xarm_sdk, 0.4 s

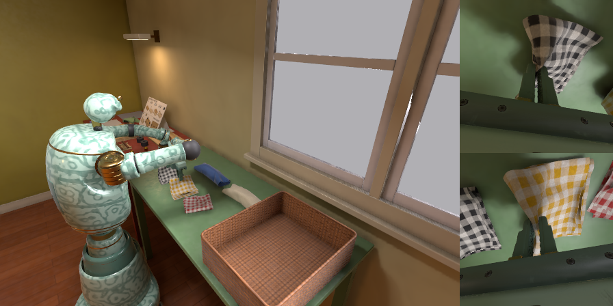R 444 -46 71, 0 -3 -100, -2 -100 3, 10. L 450 142 73, 0 -1 -100, 1 -100 1, 6. Base. Camera -77 -1208 819, 55 72 -43, 79 -61 0
right.set_servo_cartesian([443.8, -46.5, 71.3, 178.3, -0.3, -1.3])
right.set_gripper_position(80)
left.set_servo_cartesian([450.2, 141.8, 72.9, 179.2, -0.1, 0.7])
left.set_gripper_position(46)
base.move(0.0, 0.0, 0.0)

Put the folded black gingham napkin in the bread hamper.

right.set_servo_cartesian([444.3, -70.6, 111.8, 179.3, 0.1, 0.6])
right.set_gripper_position(45)
left.set_servo_cartesian([450.8, 118.0, 113.6, 180.3, 0.1, 2.5])
left.set_gripper_position(0)
